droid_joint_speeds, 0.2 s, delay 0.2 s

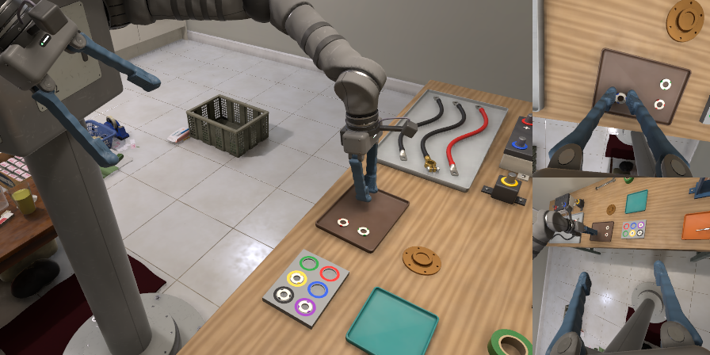R joints 78 58 -35 143 -126 119 45, 390 -178 333, 50 35 -79, 5 -92 -38, 124. L joints 93 21 -111 63 -105 75 7, 705 154 37, 19 -4 -98, -23 -97 0, 21. Camera 754 -587 613, -29 74 -60, 94 35 -1

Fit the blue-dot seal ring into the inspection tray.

[0.00, 0.00, 0.00, 0.00, 0.00, 0.00, 0.00, 0.00, -0.02, -0.02, -0.06, 0.67, -1.13, -0.40, 1.41, 0.85]
